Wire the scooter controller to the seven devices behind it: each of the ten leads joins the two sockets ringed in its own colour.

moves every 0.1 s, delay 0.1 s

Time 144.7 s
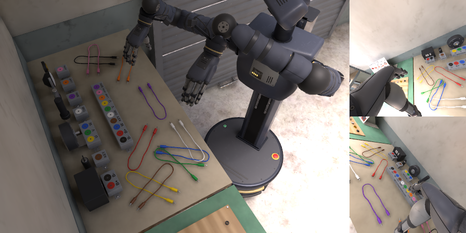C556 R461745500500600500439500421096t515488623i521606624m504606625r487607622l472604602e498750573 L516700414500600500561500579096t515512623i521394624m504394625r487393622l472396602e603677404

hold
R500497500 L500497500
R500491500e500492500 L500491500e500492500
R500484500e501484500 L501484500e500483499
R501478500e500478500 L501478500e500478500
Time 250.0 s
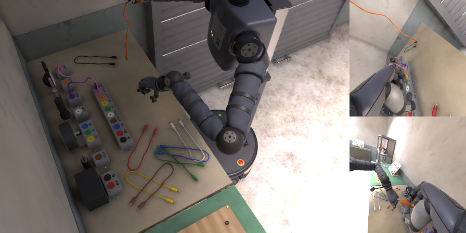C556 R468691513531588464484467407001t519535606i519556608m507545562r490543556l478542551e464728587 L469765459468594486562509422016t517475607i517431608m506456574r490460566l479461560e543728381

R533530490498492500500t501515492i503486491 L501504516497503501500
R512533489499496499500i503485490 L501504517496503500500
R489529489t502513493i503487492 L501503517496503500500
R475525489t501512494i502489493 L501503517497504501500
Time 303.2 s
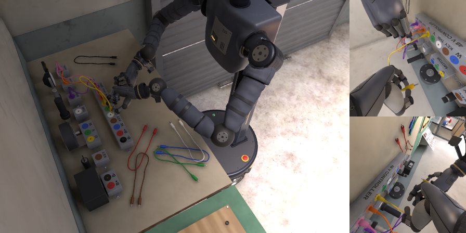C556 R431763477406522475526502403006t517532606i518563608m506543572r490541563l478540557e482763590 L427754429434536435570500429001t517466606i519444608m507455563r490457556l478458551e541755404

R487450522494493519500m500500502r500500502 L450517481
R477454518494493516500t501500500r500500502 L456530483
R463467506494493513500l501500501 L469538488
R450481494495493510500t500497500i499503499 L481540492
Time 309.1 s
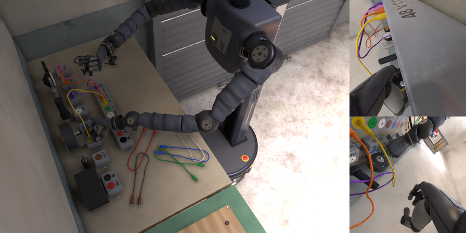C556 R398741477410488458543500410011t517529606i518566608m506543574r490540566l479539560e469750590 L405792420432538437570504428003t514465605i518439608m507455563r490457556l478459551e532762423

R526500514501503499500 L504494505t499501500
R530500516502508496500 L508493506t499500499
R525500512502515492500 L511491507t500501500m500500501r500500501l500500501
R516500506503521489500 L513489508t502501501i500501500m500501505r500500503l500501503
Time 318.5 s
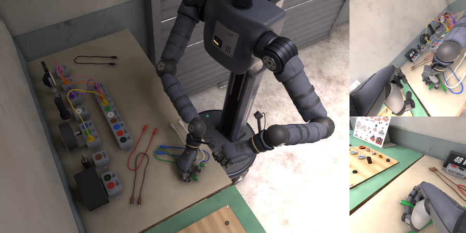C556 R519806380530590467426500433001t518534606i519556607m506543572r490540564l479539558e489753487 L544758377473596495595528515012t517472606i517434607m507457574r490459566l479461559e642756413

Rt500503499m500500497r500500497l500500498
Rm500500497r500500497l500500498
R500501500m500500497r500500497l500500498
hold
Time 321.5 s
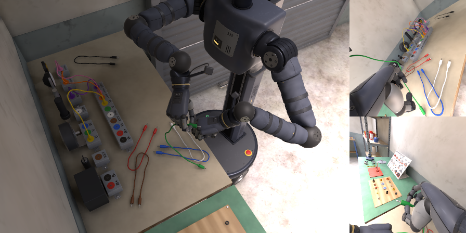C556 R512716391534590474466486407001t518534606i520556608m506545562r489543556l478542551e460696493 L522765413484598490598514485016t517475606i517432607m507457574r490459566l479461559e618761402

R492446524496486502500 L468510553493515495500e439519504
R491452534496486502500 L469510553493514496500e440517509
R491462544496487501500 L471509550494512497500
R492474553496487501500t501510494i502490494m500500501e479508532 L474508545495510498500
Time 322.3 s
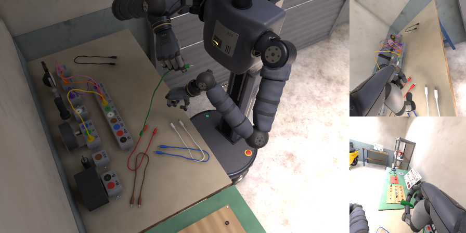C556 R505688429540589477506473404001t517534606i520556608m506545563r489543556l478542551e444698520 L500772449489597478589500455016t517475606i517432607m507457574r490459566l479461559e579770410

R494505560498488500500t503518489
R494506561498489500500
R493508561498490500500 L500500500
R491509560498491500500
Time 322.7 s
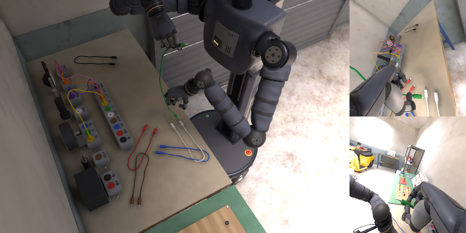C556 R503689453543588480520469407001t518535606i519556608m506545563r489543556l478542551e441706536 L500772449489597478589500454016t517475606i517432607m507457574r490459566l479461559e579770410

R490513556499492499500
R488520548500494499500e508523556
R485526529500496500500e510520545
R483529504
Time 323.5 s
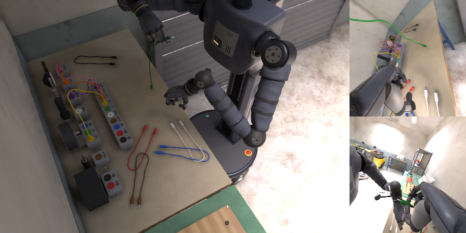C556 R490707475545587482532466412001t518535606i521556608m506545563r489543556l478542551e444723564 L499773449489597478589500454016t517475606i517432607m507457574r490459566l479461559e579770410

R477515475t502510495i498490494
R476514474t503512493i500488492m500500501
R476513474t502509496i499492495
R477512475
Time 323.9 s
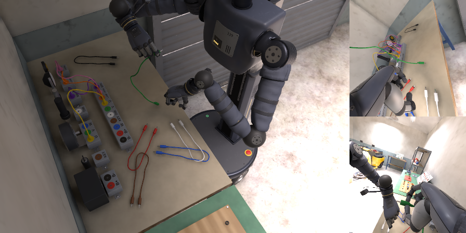C556 R479714463546587483532466412001t518534606i521556608m506545562r489543556l478542551e443727555 L500772450489597478589500454016t517475606i517432607m507457574r490459566l479461559e579770410

R481509480t502511495i502491495
R487506486t501510495i501491495
R493503492t501509496i500492496
hold
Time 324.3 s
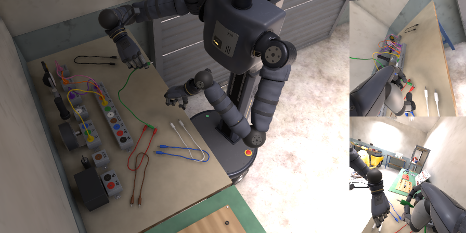C556 R471718454545587483532466412001t518534606i520556608m506545563r489543556l478542551e443729548 L499773449489597478589500454016t517475606i517432607m507457574r490459566l479461559e579770410

R500500500
Ri502492495
hold
hold
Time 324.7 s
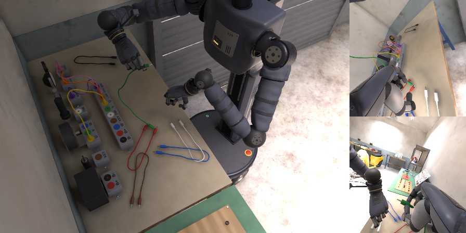C556 R470718453545587482532466412001t518534606i519556608m506545563r489543556l478542551e443729547 L499772449489597478589500454016t517475606i517432607m507457574r490459566l479461559e579770410

hold
hold
hold
hold
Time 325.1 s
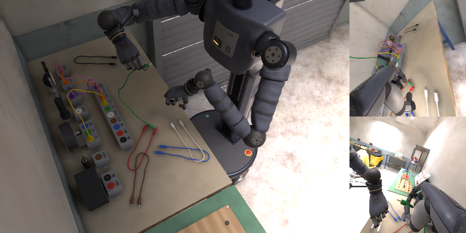C556 R470718453545587482532466412001t518534606i519556608m506545563r489543556l478542551e443729547 L499772449489597478589500454016t517475606i517432607m507457574r490459566l479461559e579770410

hold
L499500500500501500500
L496501498499505501500
L491502495498510501500
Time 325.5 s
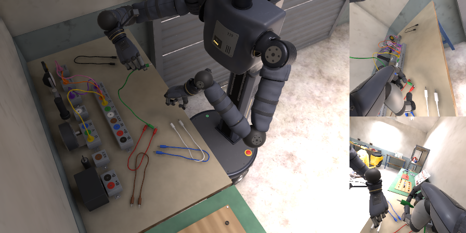C556 R470718453545587482532466412001t518534606i519556608m506545563r489543556l478542551e443729547 L499773449488597478588500452016t517475606i517432607m507457574r490459566l479461559e579770410

L486503492497518502500
L482504490497524503500
L482505490497526504500
L483505492497527505500
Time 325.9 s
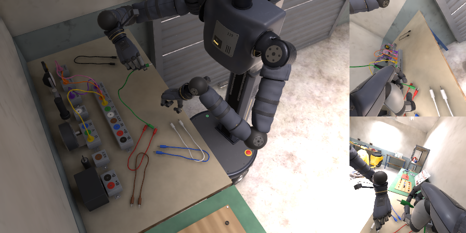C556 R470718453545587482532466412001t518534606i519556608m506545563r489543556l478542551e443729547 L492774446478595479570500429016t517475606i517432607m507457574r490459566l479461559e578765404

L485506493497527505500
L485506493497527505500
L485507493498527505500e490494498
L485508494499527505500
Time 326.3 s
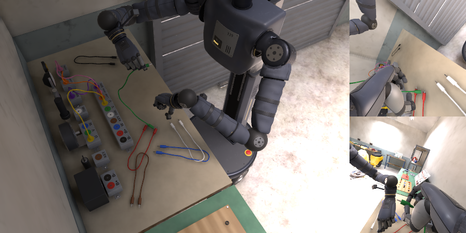C556 R470718453545588482532466412001t518534606i519556608m506545563r489543556l478542551e443729547 L484777443464592486535500406016t517475606i517432607m507457574r490459566l479461559e575760401

L485511495499527506500
L485515495499526506500
L485523498500521505500
L486529500500515503500
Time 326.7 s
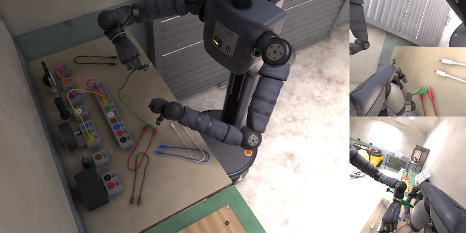C556 R470718453545588482532466412001t518534606i519556608m506545563r489543556l478542551e443729547 L477783441454589502496500400016t517475606i517432607m507457574r490459566l479461559e568759403

L487530502500508502500
L488527502
L490524502499500500500
L492520501
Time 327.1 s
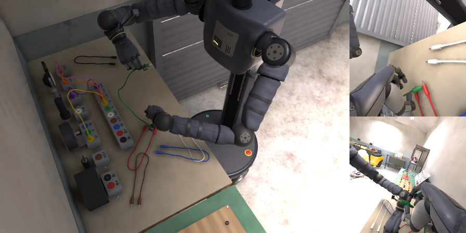C556 R470718453545588482532466412001t518534606i519556608m506545563r489543556l478542551e443729547 L471796442453588507486501401016t517475606i517432607m507457574r490459566l479461559e564761408

L494514501
L497509500
L499504500
hold
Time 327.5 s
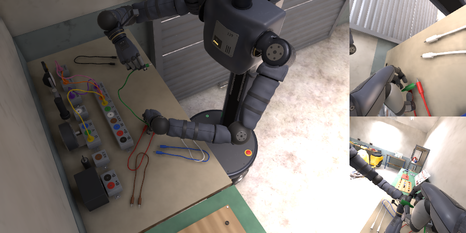C556 R470718453545587482532466412001t518534606i519556608m506545563r489543556l478542551e443729547 L469801442453588507486500401016t517475606i517432607m507457574r490459566l479461559e562762409

hold
Lt500496500i500504500
hold
Lt500496500i500505500
Lt501497500i501505500
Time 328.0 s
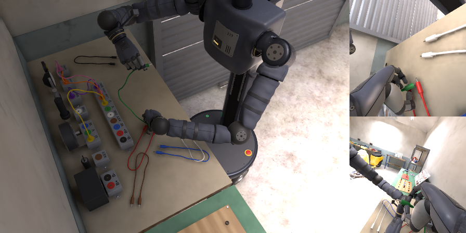C556 R470718453545587482532466412001t518534606i519556608m506545563r489543556l478542551e443729547 L469801442453588507486500401012t517472606i517435607m507457574r490459566l479461559e562762409

Li500505500
Lt500498500i500505500
Lt500497500i501505500
Lt500497500i501505500
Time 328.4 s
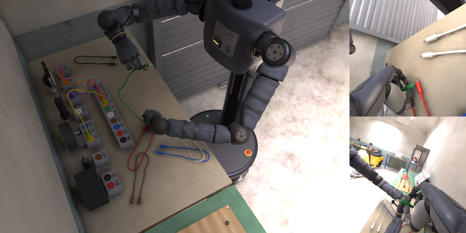C556 R470718453545587482532466412001t518534606i519556608m506545563r489543556l478542551e443729547 L469801442453588507486500401005t518469606i518441608m507457574r490459566l479461559e562762409

Li500500501
Lt500498499i500502498
Lt501495497i501505496m500500497r500500497l500500498
Lt501493496i502508495
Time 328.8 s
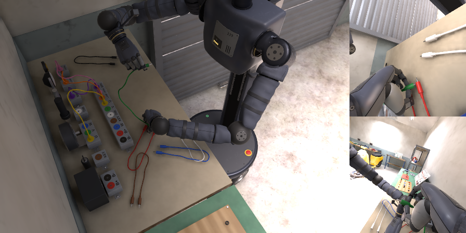C556 R470718453545587482532466412001t518534606i519556608m506545563r489543556l478542551e443729547 L469801442453588507486500401002t518467606i518443608m507457574r490459566l479461559e562762409

Lm500500497r500500497l501500497
Lt500493497i501509496m500500497r500500497
Lm500500497r500500497l501499498
Lm500500497r500500497l500500498
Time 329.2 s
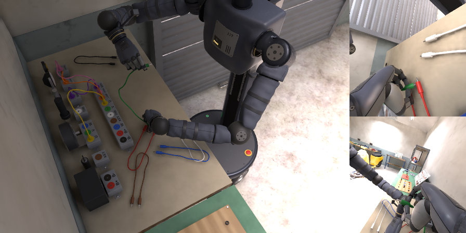C556 R470718453545587482532466412001t518534606i519556608m506545563r489543556l478542551e443729547 L469801442453588507486500401001t518466606i519444607m507456570r490460562l479461556e562762409

Lm500500497r500500497l500500498
R499501500 L500498500
R496508501 L501488499m500500497r500499497l500499498
R493516502500501501500e501502509 L502476498500497501500
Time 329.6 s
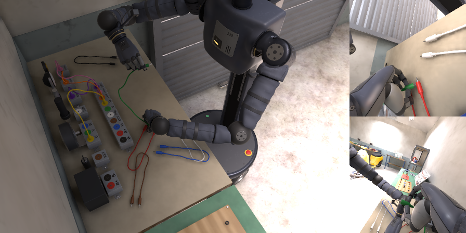C556 R470718453545587482532466412001t518534606i519556608m506545563r489543556l478542551e443729547 L469801442453588507486500401001t517466606i519444608m507456566r490460559l479461554e562762409

R492519502500504509500e501500513 L503460496500488503500
R493519502499506518500e500496514 L505449494500480505500t501493496m500499498r499499499l500499499
R495518502499508523500t501510495i501491494 L508448493500476506500
R496517502499508526500t501509496i501492495 L510453490500474506500
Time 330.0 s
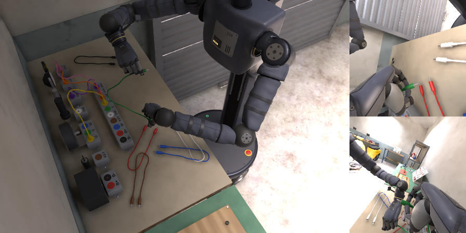C556 R465728454527594479531471410001t518534606i519556608m506545563r489543556l478542551e444729554 L471782440448585496508500400001t518466606i519444608m507456563r490458557l478459552e570760403

R495515502499507527500 L512459486499473506500r500499499l500499499
R494515502500507526500 L515464482498473506500
R495515501500506526500 L517469479498473506500e518501495
R495515501499505527500 L520473476497473505500e516503498
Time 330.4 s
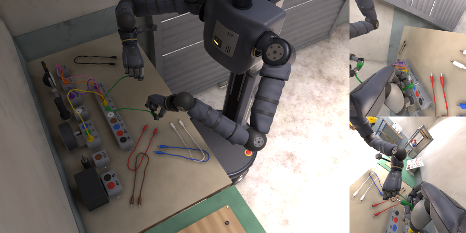C556 R461735455486596478530483406001t518534606i519556608m506545563r489543556l478542551e443726557 L476764432447580471547500412001t518466606i519444608m507455562r490457556l478458551e578759399

R495516502499504527500 L523476473496474505500
R495517502500504527500 L525478470495474505500
R494517501500503524500 L527479467495474504500
R494515501500502520500 L527481467496476503500
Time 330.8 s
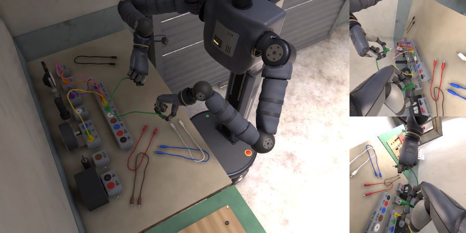C556 R458742455447582479529494405001t518534606i519556608m506545563r489543556l478542551e444728557 L488753418457573447578500438001t518466606i519444608m507455562r490457556l478458551e585759397

R496512501500501515500 L521485474497483501500
R497509500500501510500 L514490483498490500500
R498505500500500505500 L507495491498495500500
hold
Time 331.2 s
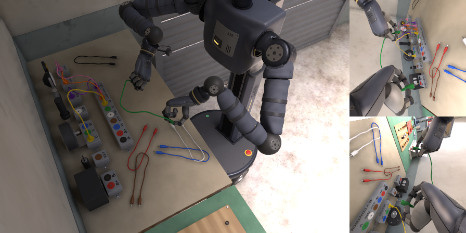C556 R455747456432570480528500404001t518534606i519556608m506545563r489543556l478542551e445731556 L496747408469570436590501457001t518466606i519444608m507455562r490457556l478458551e588757395

hold
hold
hold
B500500499
B500500489
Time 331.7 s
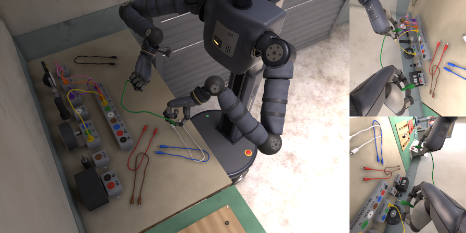C556 R455747456431570480529500404001t518534606i519556608m506545563r489543556l478542551e445731556 L497746407469570435590500457001t518466606i519444608m507455562r490457556l478458551e588757395

B500500472
R499500502 B500500455
L498500503 B500500445
B500500444
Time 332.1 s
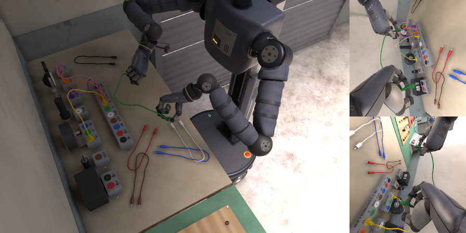C556 R450747467430570487519500402001t518534606i519556608m506545563r489543556l478542551e448731566 L486747415463570439586500449001t518466606i519444608m507455562r490457556l478458551e579757395

B500500452
B500500467
B500500485
R501500497 L502500497
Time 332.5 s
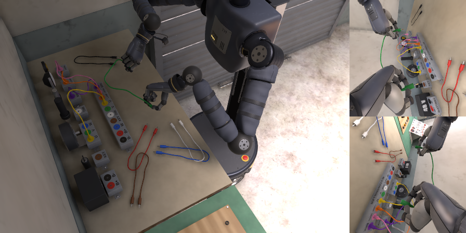C556 R445747484429570496506500400001t518534606i519556608m506545563r489543556l478542551e457731584 L474747428455570444578500438001t518466606i519444608m507455562r490457556l478458551e561757395

R501500498
hold
hold
hold
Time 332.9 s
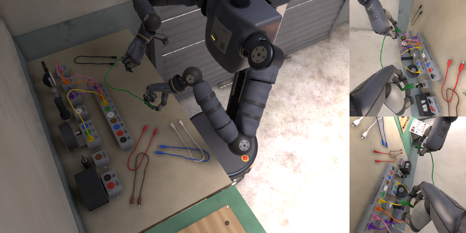C556 R445747484429570496506500400001t518534606i519556608m506545563r489543556l478542551e457731584 L474747427455570444578500438001t518466606i519444608m507455562r490457556l478458551e561757395

R496504497 L495503501
R491509492500500501500 L489507501
R482517485499498505500 L482512502498501502500
R474524480498496510500 L475518504495502504500
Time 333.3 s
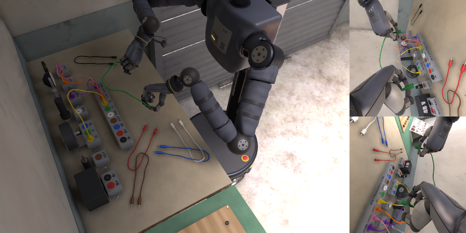C556 R442749481427569495507500400001t518534606i519556608m506545563r489543556l478542551e457732583 L471749428455569443578500438001t518466606i519444608m507455562r490457556l478458551e560757396

R468530475496494517500t501510495i501490494 L471528505491503507500
R465535472495492522500t502512494i502488493 L471537505488505511500
R466537473495492521500t502514492i503487492 L479543503487506512500
R470537475495494517500t502516491i503486491 L488544502488506512500
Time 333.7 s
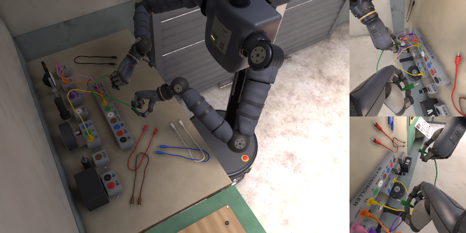C556 R427762469413547485516497401001t518534606i519556608m506545563r489543556l478542551e460742580 L458762429444555437575500434001t518466606i519444608m507455562r490457556l478458551e561763401

R479533481497496510500t502518490i503484489 L494539502490505510500
R487527489i504483489 L497531502493504507500
R492519495 L499521502496502505500
R496512498t502514492i502487491 L499514501497501503500
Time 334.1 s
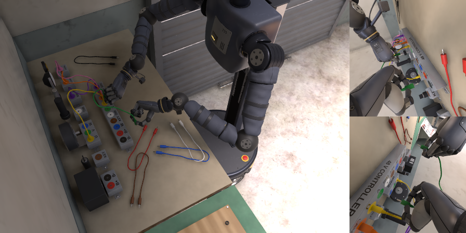C556 R418776462409536479521496402001t518535606i519556608m506545563r489543556l478542551e465753574 L455778430434537435570500429001t518466606i519444608m507455562r490457556l478458551e572771407

R499505499t502509495i502491494m500500499l500500499 L499506500
Rt501508496i501492495
hold
R500500500l500500501
